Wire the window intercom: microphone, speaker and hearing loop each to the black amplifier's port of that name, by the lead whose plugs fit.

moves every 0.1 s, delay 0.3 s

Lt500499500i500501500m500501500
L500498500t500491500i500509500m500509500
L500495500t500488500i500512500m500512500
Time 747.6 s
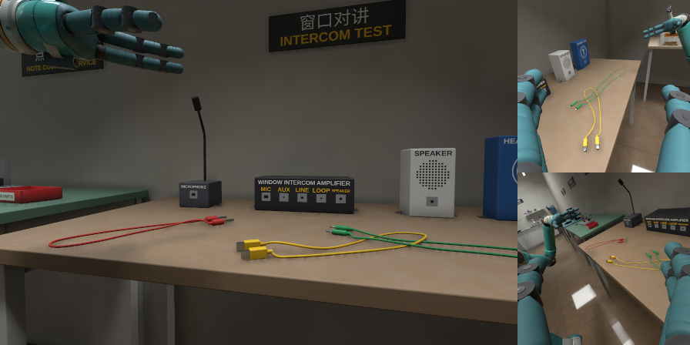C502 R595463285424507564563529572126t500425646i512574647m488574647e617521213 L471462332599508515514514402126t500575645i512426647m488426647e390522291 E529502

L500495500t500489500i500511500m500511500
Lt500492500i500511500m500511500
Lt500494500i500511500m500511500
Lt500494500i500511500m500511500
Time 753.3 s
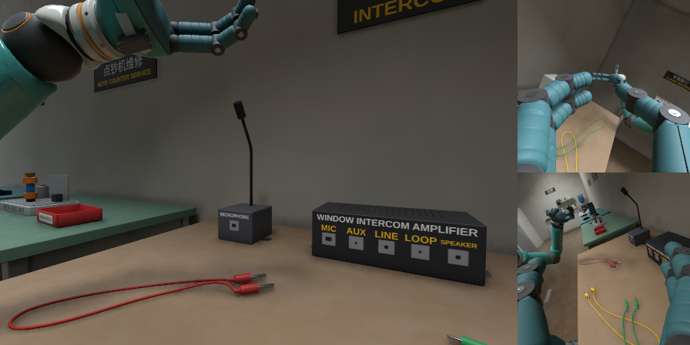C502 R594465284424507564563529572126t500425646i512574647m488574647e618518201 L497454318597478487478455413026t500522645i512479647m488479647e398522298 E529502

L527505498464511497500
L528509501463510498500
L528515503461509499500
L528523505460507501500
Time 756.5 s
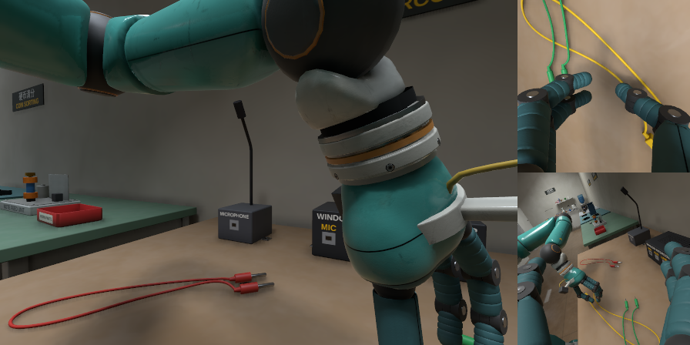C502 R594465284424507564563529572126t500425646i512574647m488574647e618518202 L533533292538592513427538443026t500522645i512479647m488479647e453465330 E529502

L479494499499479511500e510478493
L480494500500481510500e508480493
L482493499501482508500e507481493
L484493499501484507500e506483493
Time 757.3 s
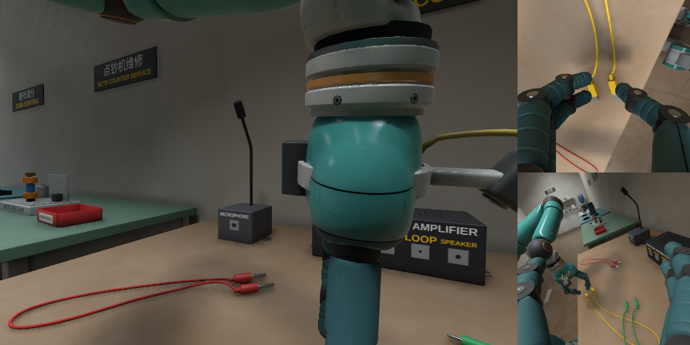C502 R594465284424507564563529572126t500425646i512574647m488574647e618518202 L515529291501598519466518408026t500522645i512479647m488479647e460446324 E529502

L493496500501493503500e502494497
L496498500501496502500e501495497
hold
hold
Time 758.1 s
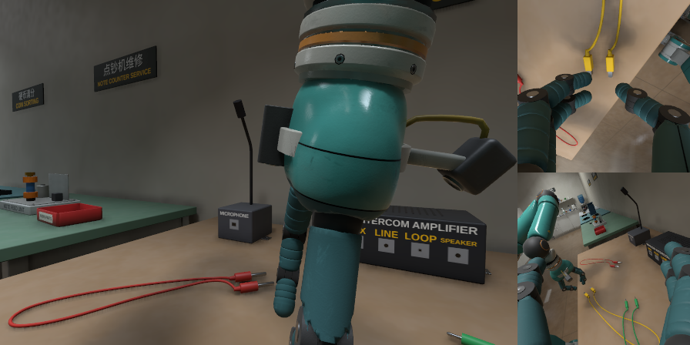C502 R594465284424507564563529572126t500425646i512574647m488574647e618517202 L508525291487597521486519403026t500522645i512479647m488479647e462439321 E529502

hold
L500507501500498500500
L500515502500496500500
L500521502500495500500
L500524502500495500500
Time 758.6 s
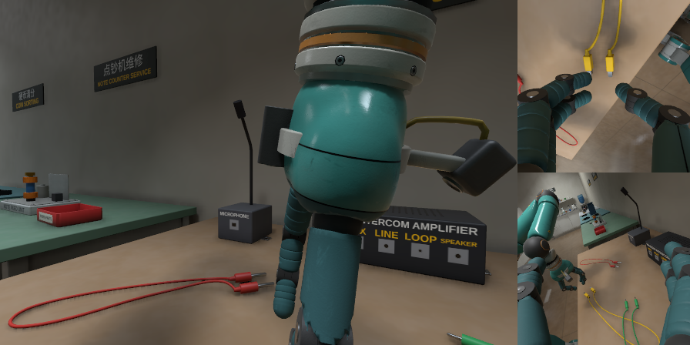C502 R594465284424507564563529572126t500425646i512574647m488574647e618517202 L508526291487597521486519403026t500522645i512479647m488479647e462439321 E529502

L500525503500495500500
L500525503500495499500
L500521502500496499500
L500517501
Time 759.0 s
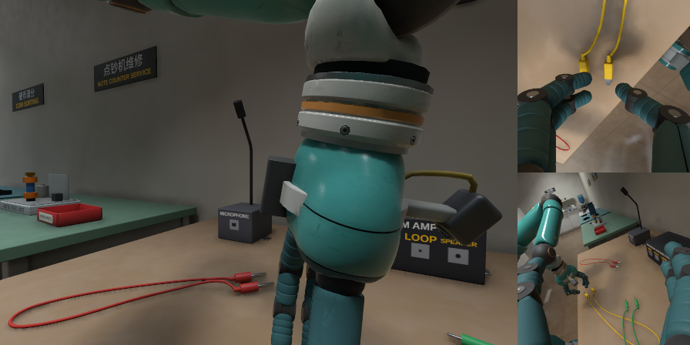C502 R594465284424507564563529572126t500425646i512574647m488574647e618517202 L508534291485597520493519402026t500522645i512479647m488479647e465445323 E529502

L500510500
hold
hold
L499507500t500498500i500502500m500502500
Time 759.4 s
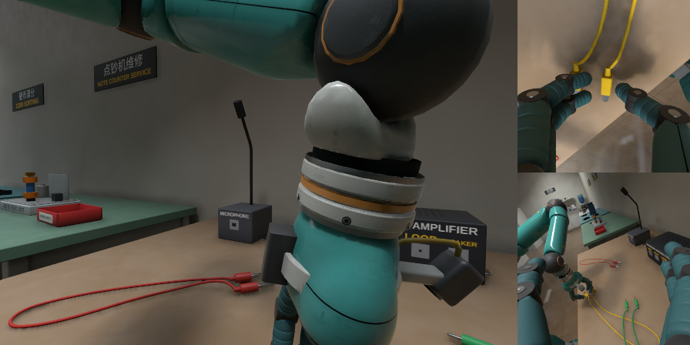C502 R594465284424507564563529572126t500425646i512574647m488574647e618517202 L508543292485597519499519402026t500522645i512479647m488479647e467451324 E529502

L498512500500500501500t500490500i500510500m500510500
L499509500t500491497i500507498m500507498
L499505501t500478490i500518493m500518493
Lt500469480i500527486m500527486
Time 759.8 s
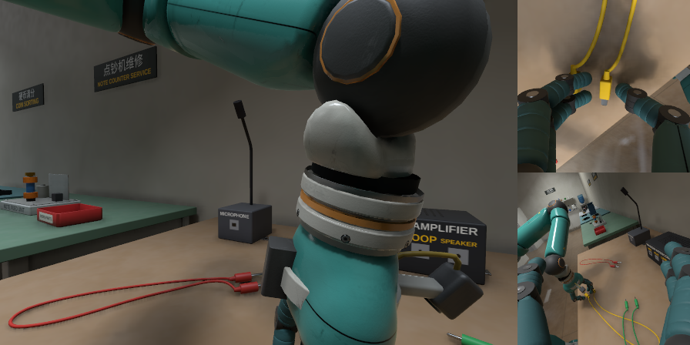C502 R594465284424507564563529572126t500425646i512574647m488574647e618517202 L508545292485597519498519402025t500521645i512479647m488479647e467453325 E529502

Lt500468479i500528485m500529485
Lm500528486
Li500527486
hold
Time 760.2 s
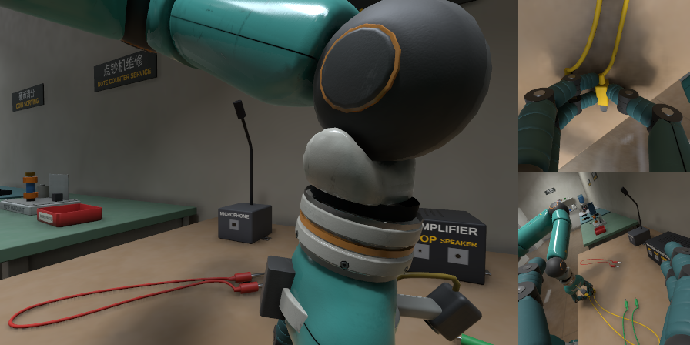C502 R594465284424507564563529572126t500425646i512574647m488574647e618517202 L507547292484597519498519402006t500510642i512488645m488487645e468454325 E529502

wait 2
Le501496499
L500496501
L499490501
L500484500t500472482i500525487m500526487
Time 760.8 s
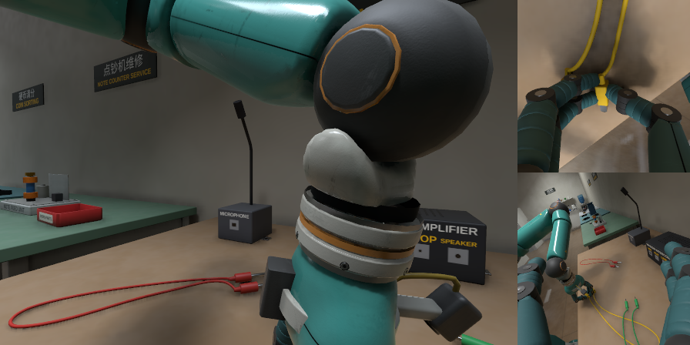C502 R594465284424507564563529572126t500425646i512574647m488574647e618517202 L507547292484597519498519402005t500510642i512488645m488488645e468454325 E529502

L500483500t500476486i500521490m500522489
L500489500t500479489i500518492m500519491
L500496500
Li500519491
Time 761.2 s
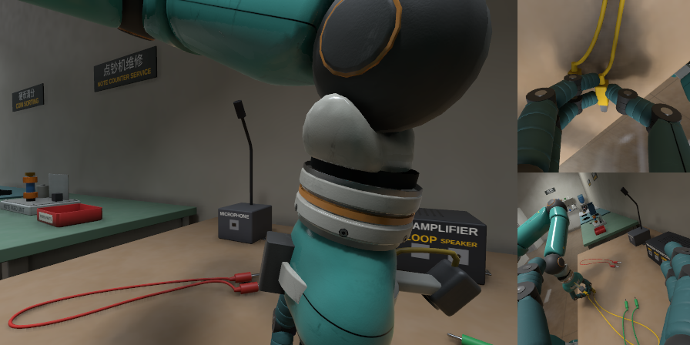C502 R594465284424507564563529572126t500425646i512574647m488574647e618517202 L507544292484597519498519402005t500510642i512488645m488488645e467451324 E529502

hold
L500499500500500499500
L500496500500501496500
L499492500500501492500
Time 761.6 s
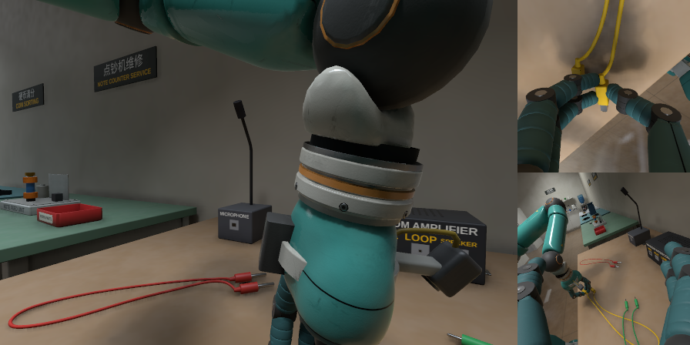C502 R594465284424507564563529572126t500425646i512574647m488574647e618517202 L507541292484597519498519402005t500510643i512488645m488488645e466449324 E529502

L498487501499501487500
L498484501498501484500
L498483500499501483500e460491501
L499487500499501487500e470487497
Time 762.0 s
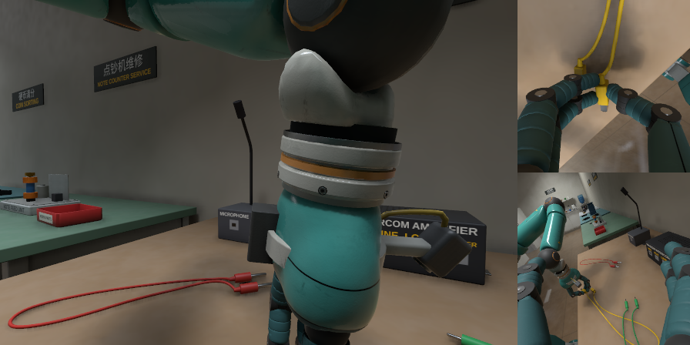C502 R594465284424507564563529572126t500425646i512574647m488574647e618517202 L507538292493598519499519402005t500510643i512488645m488488645e463448324 E529502

L500493500499501493500e485490496
hold
hold
hold
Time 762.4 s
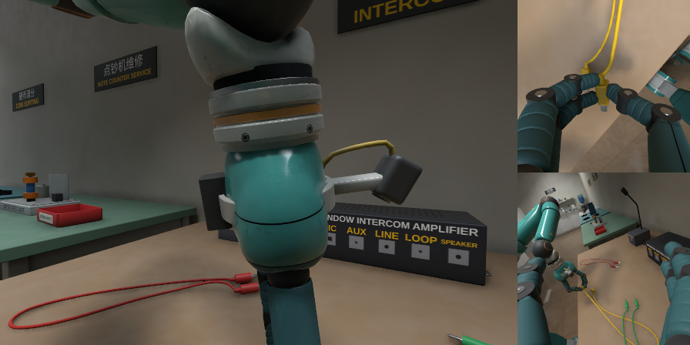C502 R594465284424507564563529572126t500425646i512574647m488574647e618518202 L507532292514598517501517401005t500510643i512488645m488488645e447444325 E529502

hold
B509497500
B523491500
B536486500
B541485500
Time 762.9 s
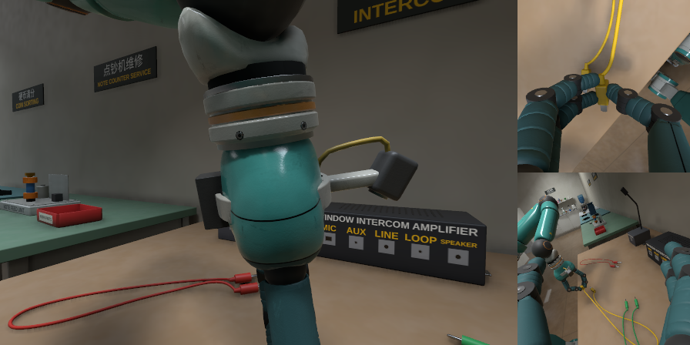C502 R594465284424507564563529572126t500425646i512574647m488574647e618518202 L507532292515598517501517401005t500510643i512488645m488488645e446443324 E529502

B536487500
L498499499 B522492500
hold
hold
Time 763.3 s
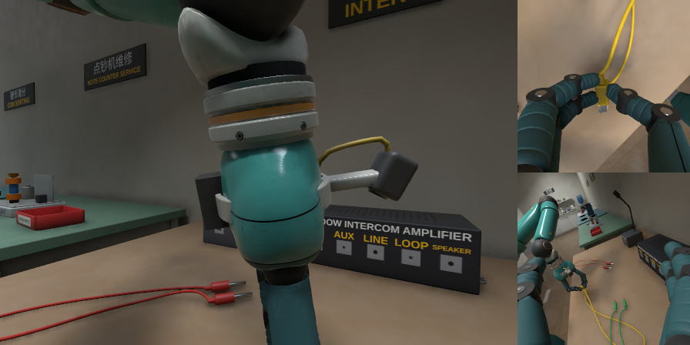C502 R594465284424507564563529572126t500425646i512574647m488574647e617517201 L507532292514598517501517401005t500510643i512488645m488488645e445443324 E529502

hold
hold
hold
hold
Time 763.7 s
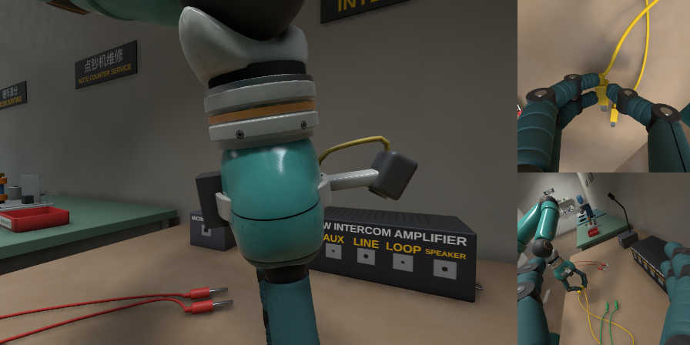C502 R594465284423507564563529572126t500425646i512574647m488574647e618518202 L507532292515598517501517401005t500510643i512488645m488488645e446443325 E529502

hold
L496492507501503502500
L492486516503507506500
L489485522505512510500
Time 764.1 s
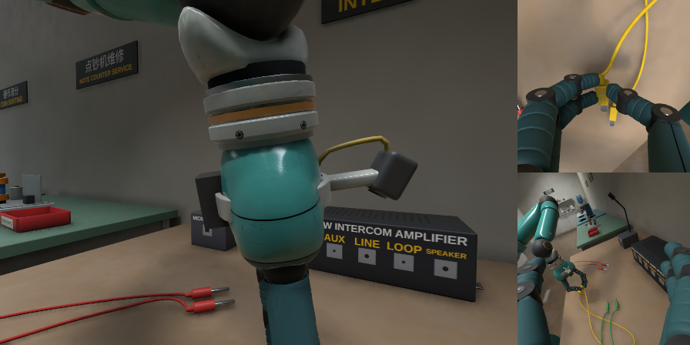C502 R594465284424507564563529572126t500425646i512574647m488574647e618518201 L507532292515598517501517401005t500510643i512488645m488488645e446443324 E529502

L488488524506517513500
L487491525506518515500
L487494526506518515500
L487496526505519516500
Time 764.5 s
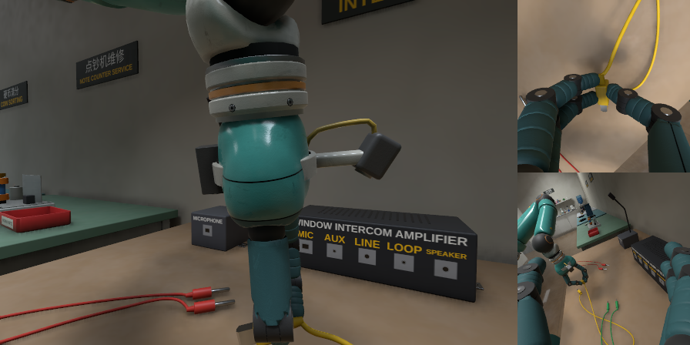C502 R594465284424507564563529572126t500425646i512574647m488574647e618518202 L504528298509598519489520403005t500510643i512488645m488488645e442440323 E529502

L486496527505519516500e503495497
L486497526504518517500
L487499526503517517500
L487500526502517517500
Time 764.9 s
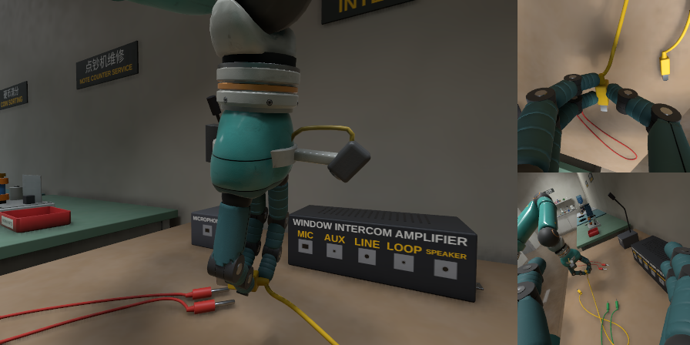C502 R594465284424507564563529572126t500425646i512574647m488574647e618518202 L498525310493596527459522412005t500510643i512488645m488488645e440438322 E529502

L486501527501517517500
L486501527501517518500
L487502526500517519500t500477486i500521490m500521490
L487502526499516519500t500478488i500519491m500520491e509502501
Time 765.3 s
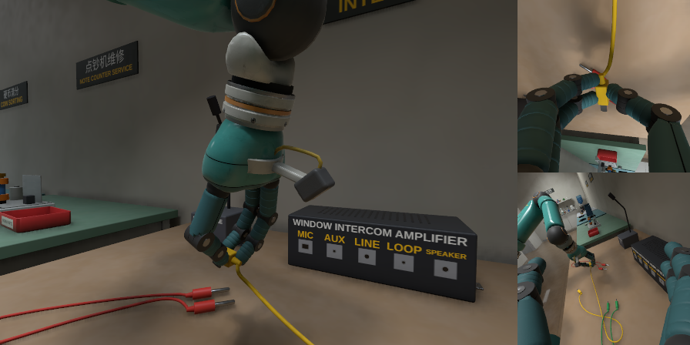C502 R594465284424507564563529572126t500425646i512574647m488574647e618518202 L491524321477591535433512427005t500510643i512488645m488488645e442437322 E529502

L487503526499515519500e509501501
L488503527498515519500e511502501
L488503527497515519500
L487504527496514520500
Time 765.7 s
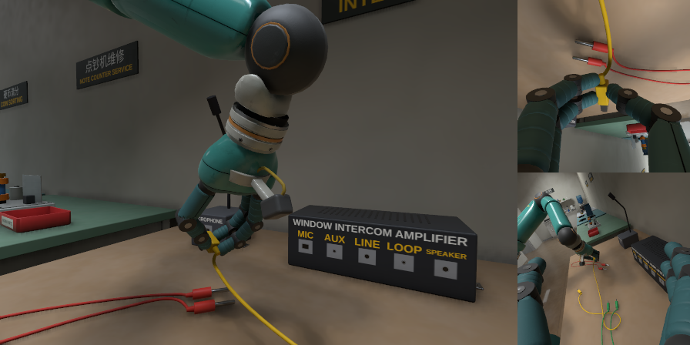C502 R594465284424507564563529572126t500425646i512574647m488574647e618517202 L485524333463583542417490446005t500510643i512488645m488488645e444438322 E529502

L487505527496513521500t500477486i500521490m500521490
L488505527496513520500t500478488i500519491m500520491
L488506527495512520500
L488506527494511521500
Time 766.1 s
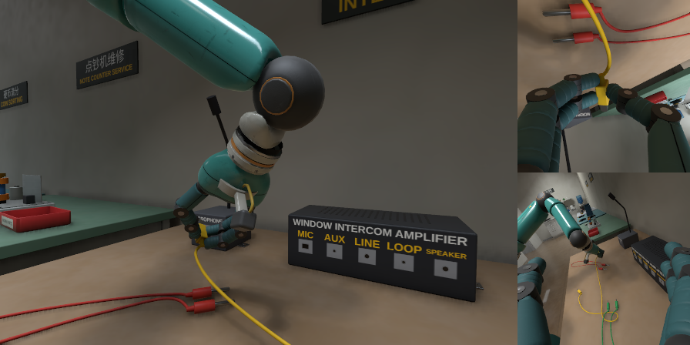C502 R594465284424507564563529572126t500425646i512574647m488574647e618517202 L480525343452573548413467463005t500510643i512488645m488487645e448440323 E529502

L489506527494511521500
L489507527493510521500
L490508528493509521500t500476486i500521490m500521489e520512501
L490509528493509522500t500478488i500519491m500520491e517516502
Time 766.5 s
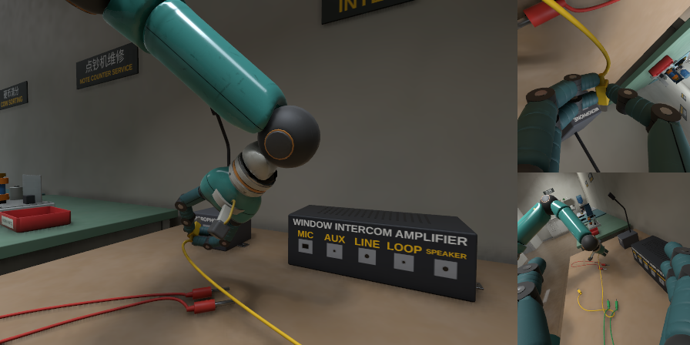C502 R594465284424507564563529572126t500425646i512574647m488574647e618517202 L473527357439558553425436484005t500510643i512488645m488487646e454444324 E529502

L491508528492508522500t500477487i500521491m500521490e509524505
L491510528491507522500t500473484i500524489m500524488e510528505
L492512528491506522500t500476487i500521490m500521490e514526502
L496512528492505520500t500473484i500524488m500525488e512530502
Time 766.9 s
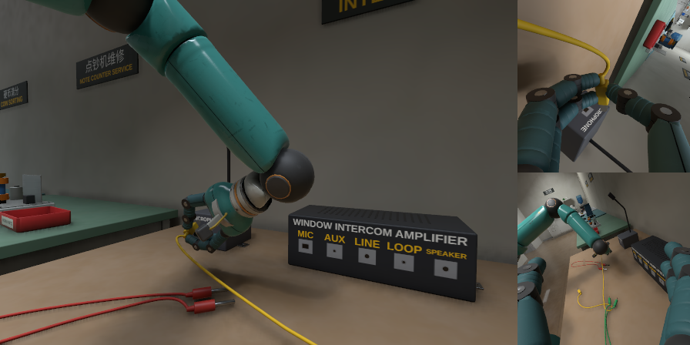C502 R594465284424507564563529572126t500425646i512574647m488574647e618517202 L469530369430543557449414501005t500510643i512488645m488487646e461450325 E529502

L498514528493504518500t500477487i500520490m500521490e509533501
L500513524495503511500t500476486i500522489m500522489e505530501
L502510519498502505500t500473483i500524487m500525487e501523501
L501507510t500470480i500527485m500528485e499514501
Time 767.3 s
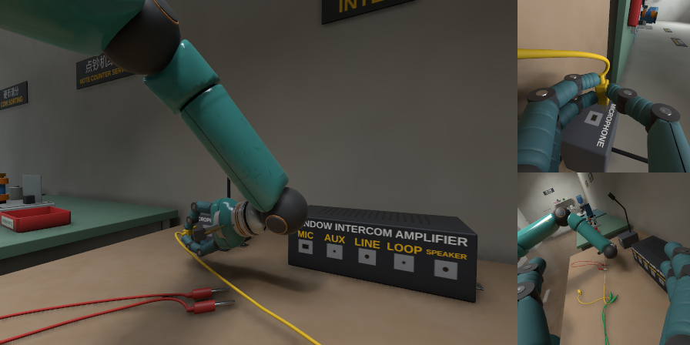C502 R594465284424507564563529572126t500425646i512574647m488574647e618517202 L465534382423526558479404516005t500510643i512488646m488487646e466463327 E529502

Lt500474484i500523488m500524488
Lt500478488i500520491m500521491
hold
Lm500521490
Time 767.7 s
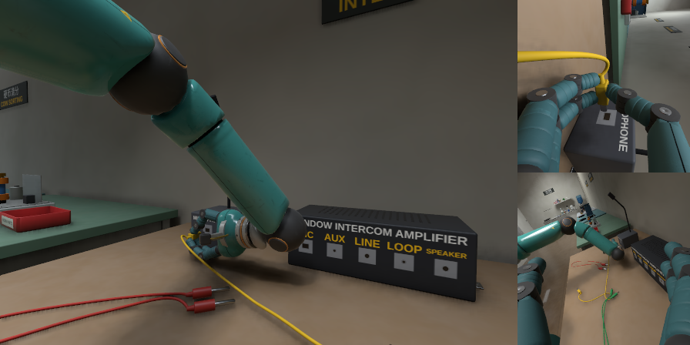C502 R594465284424507564563529572126t500425646i512574647m488574647e618518202 L465539390422520559491403521005t500510643i512488646m488487646e467473327 E529502

hold
hold
L500500505
L501500509
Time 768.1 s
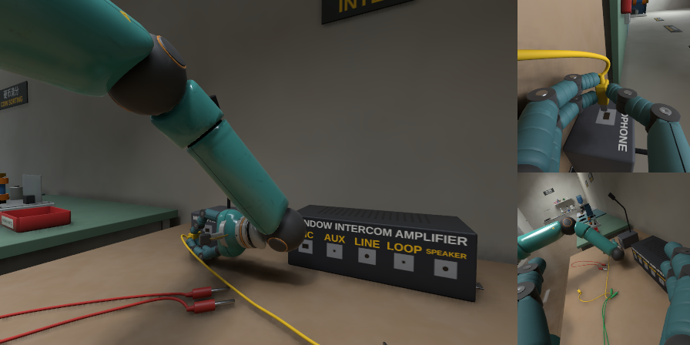C502 R594465284424507564563529572126t500425646i512574647m488574647e618517202 L466539390422520560490403521005t500510643i512488646m488487646e467473327 E529502

L501501510
L502501510
L501500506
L500500502
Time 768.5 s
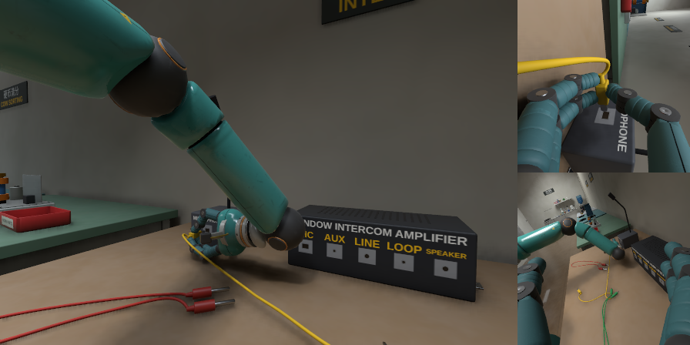C502 R594465284424507564563529572126t500425646i512574647m488574647e618517202 L466538392422520559490403520005t500510643i512488646m488487646e467474327 E529502

hold
hold
L500500500
hold
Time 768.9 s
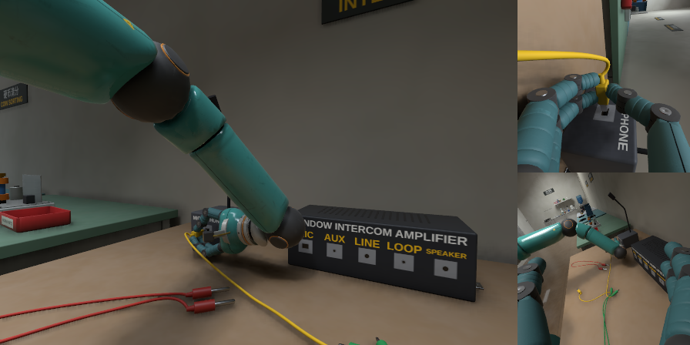C502 R594465284424507564563529572126t500425646i512574647m488574647e618517202 L466539394422520560490403521005t500510643i512488646m488487646e468476327 E529502

L502500503
L503500505
L503501505e499508500
L502500504e497508501
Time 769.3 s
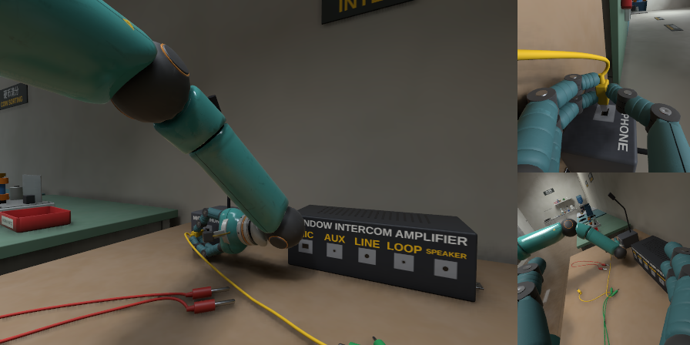C502 R594465284424507564563529572126t500425646i512574647m488574647e618517202 L466539394422520560490403521005t500510643i512488646m488487646e468476327 E529502

L501500505
L502500505t500476486i500522489m500522489
Lt500472483i500525487m500525487
Lt500469479i500528485m500528485
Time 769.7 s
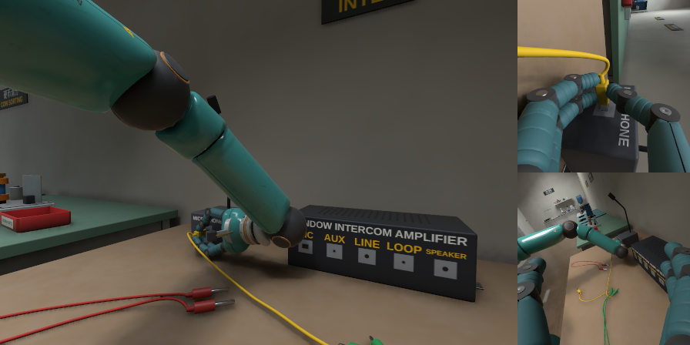C502 R594465284424507564563529572126t500425646i512574647m488574647e618517202 L467539396422520559490403521005t500510643i512488646m488488646e468478327 E529502

Lt500468478i500529484m500529484
hold
hold
L501500503
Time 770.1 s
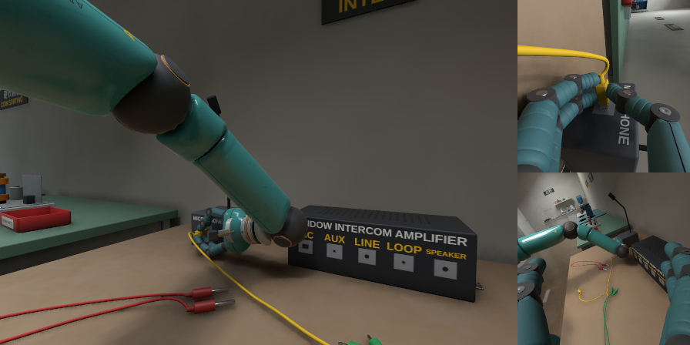C502 R594465284424507564563529572126t500425646i512574647m488574647e618518202 L468539397422520559490403521005t500510643i512488646m488488646e468479327 E529502

L503500505
L504500507
L505500508
L505500509
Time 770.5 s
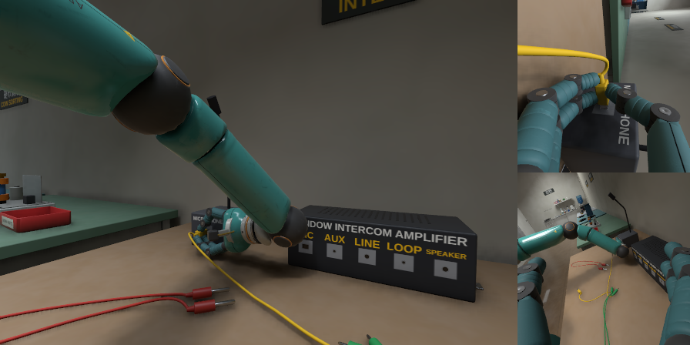C502 R594465284424507564563529572126t500425646i512574647m488574647e618518202 L468539397422520559490403521005t500509643i512488646m488488646e469479327 E529502

L506500510
L506500510
hold
L504500508
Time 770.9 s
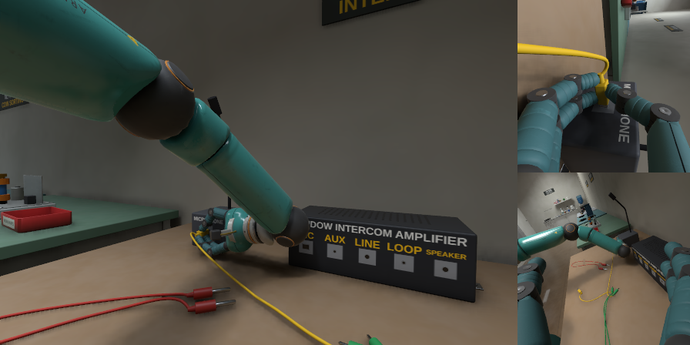C502 R594465284424507564563529572126t500425646i512574647m488574647e618518202 L469539399422520559490403521005t500509643i512488646m488488646e470481327 E529502

hold
hold
L501500504
L499500501
L499500500
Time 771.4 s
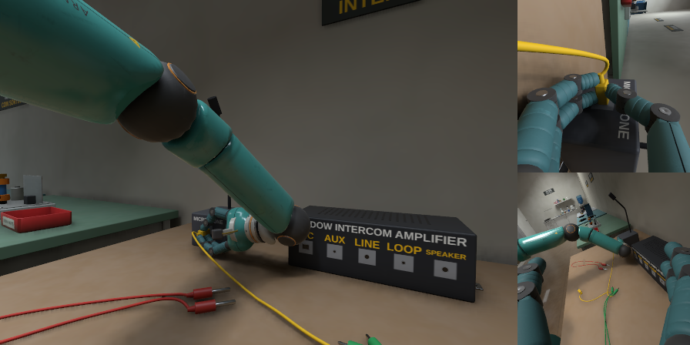C502 R594465284424507564563529572126t500425646i512574647m488574647e618518202 L469539399421520558490403521005t500509643i512488646m488488646e471482326 E529502

L499500500
hold
Lt500472483i500525487m500526487
Lt500477487i500521490m500521490
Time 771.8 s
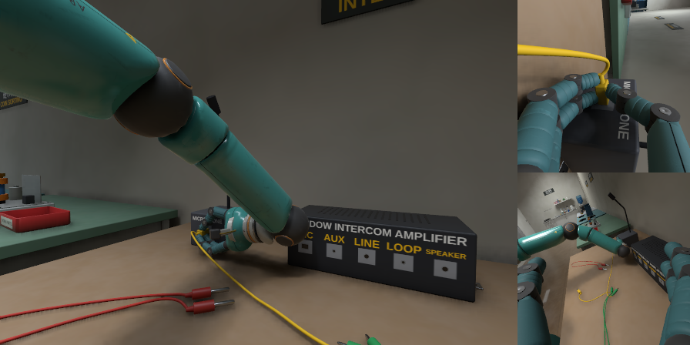C502 R594465284424507564563529572126t500425646i512574647m488574647e618518202 L468539398422520559490403521005t500509643i512488646m488488646e469480326 E529502

Lt500478487i500520490
Lt500476486i500521489m500522489
Lt500483491i500515493m500516492
L500501501t500497499i500504498m500504498
Lt500508502i500495500m500496500
L500500500t500509503i500494501m500495501
L505498495t500509502i500494501m500495500
L510494487t500505501m500497500
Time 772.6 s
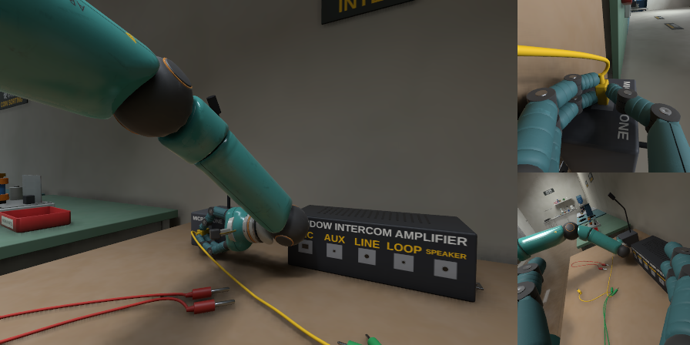C502 R594465284424507564563529572126t500425646i512574647m488574647e618518202 L468539398422520560490403520006t500510643i512488646m488487646e469480326 E529502

L510485479t500501500i500499500m500499500
L505476475
L500474477
L498478482
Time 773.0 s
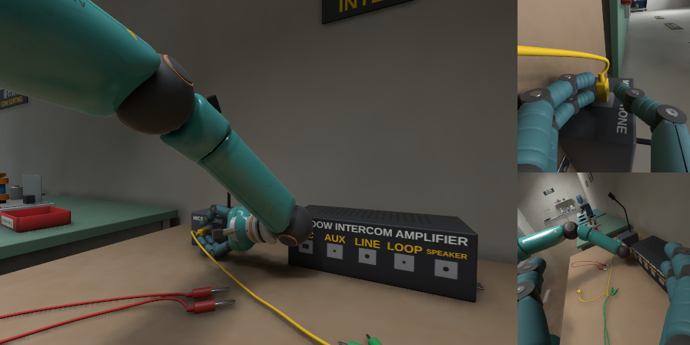C502 R594465284424507564563529572126t500425646i512574647m488574647e618518201 L471538396422520560490403521021t500520646i512482646m488482646e470479326 E529502

L498487490
L499496496
hold
hold
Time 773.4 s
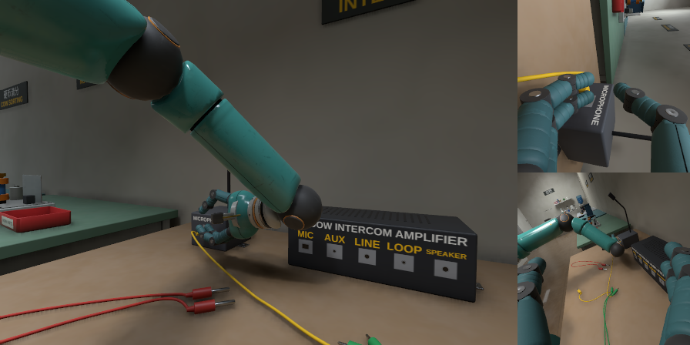C502 R594465284424507564563529572126t500425646i512574647m488574647e618518202 L471528386423521560490403521021t500520645i512482646m488482646e465468328 E529502

B499500500
B491496500
B477490500
B464485500
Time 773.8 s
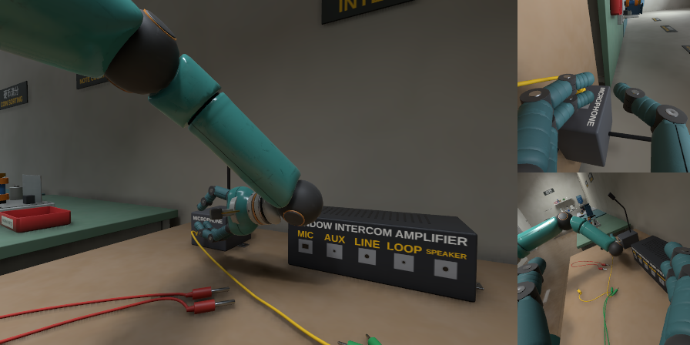C502 R594465284424507564563529572126t500425646i512574647m488574647e618518202 L471527385422520560490403521021t500520645i512482646m488482646e465467328 E529502

B459483500
B465485500
B478491500
hold
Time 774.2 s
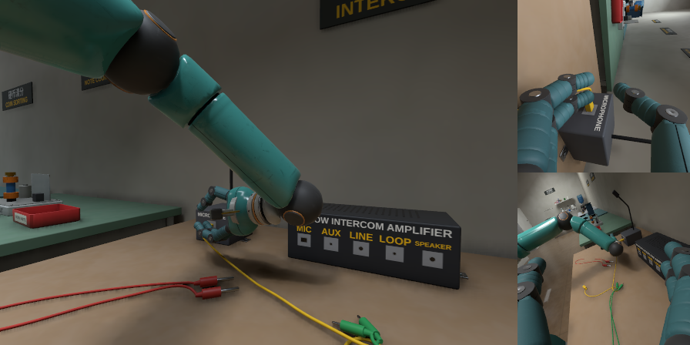C502 R594465284423507564563529572126t500425646i512574647m488574647e618517204 L471527385422520559490403521021t500520645i512482646m488482646e465467330 E529502

hold
hold
hold
hold
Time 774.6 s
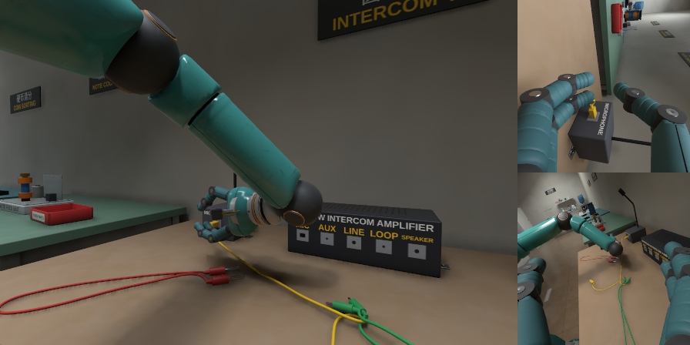C502 R594465284424507564563529572126t500425646i512574647m488574647e618518202 L471527385422520560490403520021t500520645i512482646m488482646e465467328 E529502

hold
hold
L502499495502499495500t500503500i500497500m500497500
L504497487505498489500
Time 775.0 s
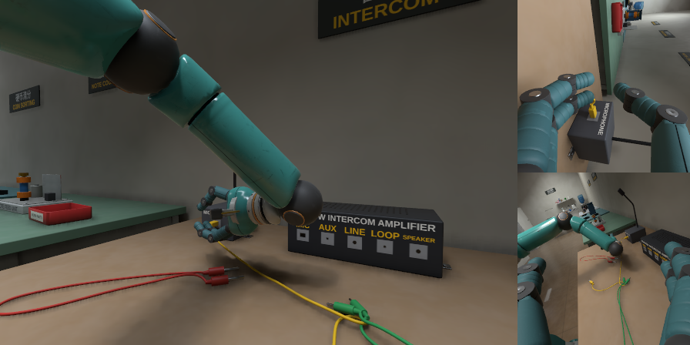C502 R594465284424507564563529572126t500425646i512574647m488574647e618518202 L471527385422520560490403520021t500520645i512482646m488482646e465467328 E529502

L505495481508496484500
L506495477510494481500
L507495475510493479500e491482499
L508496474510492478500e493480498
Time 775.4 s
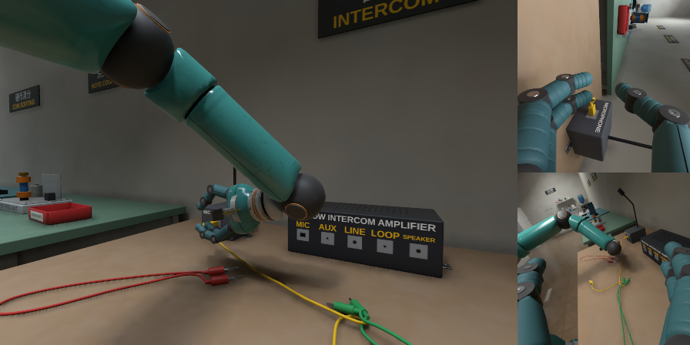C502 R594465284424507564563529572126t500425646i512574647m488574647e618518202 L472526381424526559479403515025t500522645i512479646m488479646e463465328 E529502

L508496474510491478500e495477496
L507497475509491479500e494482497
L507497475509490480500e490486498
L506500475508489480500e492488498
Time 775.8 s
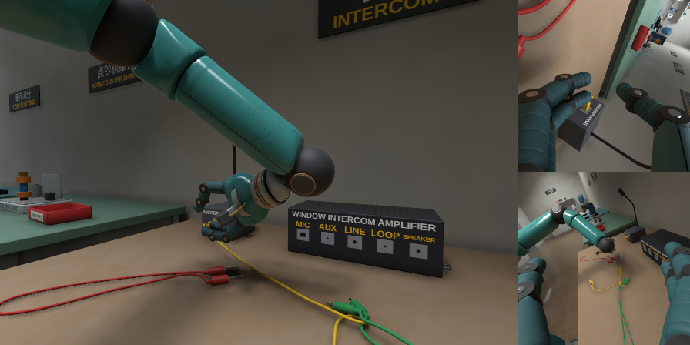C502 R594465284424507564563529572126t500425646i512574647m488574647e618517202 L476525370428541557449414498027t500522646i512479646m488479646e459458328 E529502

L507497475508488479500e494483496
L507498474507487480500
L507499475507486480500
L507499476507486480500
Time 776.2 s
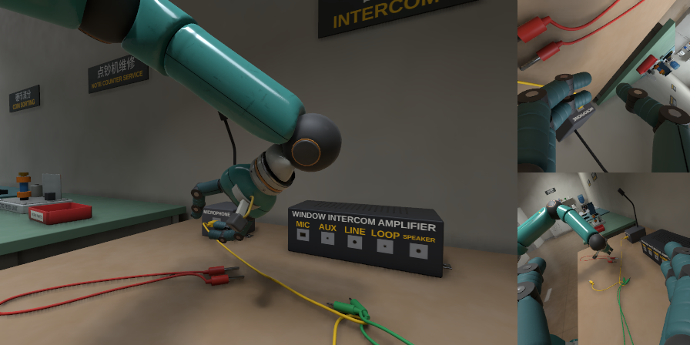C502 R594465284424507564563529572126t500425646i512574647m488574647e618517202 L479524359435555553427435478027t500522646i512479646m488479646e456451326 E529502

L506500475506486481500
L507500475505485481500
L507501475505484482500
L507502475505484482500
